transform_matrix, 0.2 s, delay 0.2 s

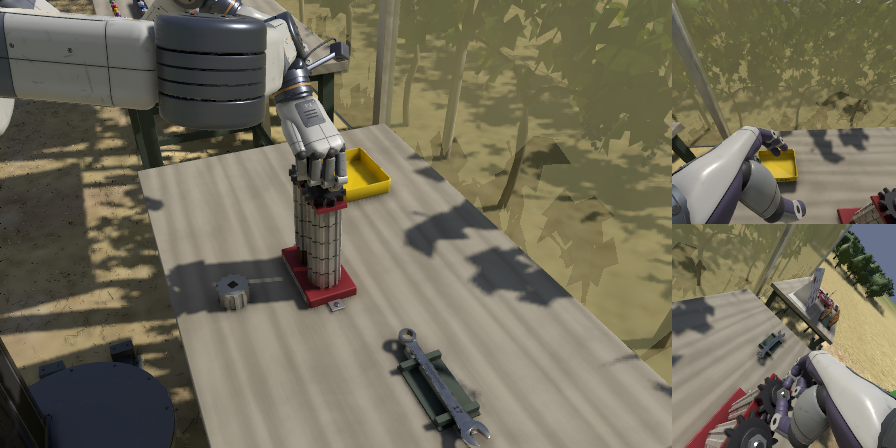R 538 -230 218, 0 0 -100, 18 -98 0, 5, tips 18 32 105, 18 60 108, 7 44 72, -10 40 64, -21 39 58. L 574 40 292, 15 -56 -82, -97 -26 0, 72, tips 15 -3 124, 24 -90 125, 6 -90 125, -10 -40 66, -21 -39 60. Base. Camera 274 -877 677, 32 73 -61, 92 -40 1
right matrix: 0.984 0.177 0.000 0.538 0.177 -0.984 0.001 -0.230 0.000 -0.001 -1.000 0.218; gripper: 0.005; thumb: 0.018 0.032 0.105; index: 0.018 0.060 0.108; middle: 0.007 0.044 0.072; ring: -0.010 0.040 0.064; little: -0.021 0.039 0.058
left matrix: 0.212 -0.966 0.146 0.574 -0.790 -0.257 -0.556 0.040 0.575 0.002 -0.818 0.292; gripper: 0.072; thumb: 0.015 -0.003 0.124; index: 0.024 -0.090 0.125; middle: 0.006 -0.090 0.125; ring: -0.010 -0.040 0.066; little: -0.021 -0.039 0.060
base: 0.000 0.000 0.000

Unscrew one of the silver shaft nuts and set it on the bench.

right matrix: 0.704 0.710 -0.002 0.541 0.710 -0.704 0.000 -0.231 -0.001 -0.002 -1.000 0.218; gripper: 0.000; thumb: 0.018 0.037 0.103; index: 0.019 0.052 0.104; middle: 0.007 0.044 0.068; ring: -0.010 0.040 0.060; little: -0.021 0.040 0.055
left matrix: 0.212 -0.966 0.146 0.574 -0.790 -0.257 -0.556 0.040 0.575 0.003 -0.818 0.292; middle: 0.006 -0.089 0.125; little: -0.020 -0.039 0.060
